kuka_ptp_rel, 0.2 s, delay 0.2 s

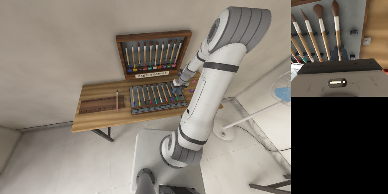R joints 11 29 121 17 37 -40, 487 -45 21, -5 19 -98, 23 -95 -20, 9. Torso joints 448. Base. Camera -5 155 655, 55 4 -83, 8 -100 0

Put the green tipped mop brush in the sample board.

GRIP(22.3)
